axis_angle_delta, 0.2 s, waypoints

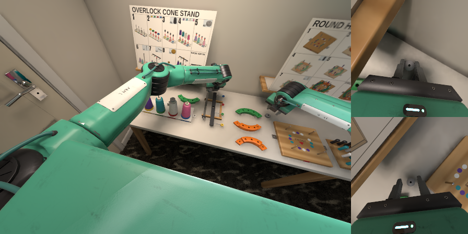R 692 -415 58, 35 -30 -89, -65 -76 1, 42. L 799 -44 42, 44 16 -88, 34 -94 0, 28. Base. Camera 127 17 588, 56 16 -81, 27 -96 0

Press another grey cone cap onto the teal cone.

right position: 0.0 0.0 0.0
left position: -3.3 -0.3 3.4; rotation: -0.04 0.84 -0.54 0.5; gripper: 0.0
base: 0.0 0.0 0.0
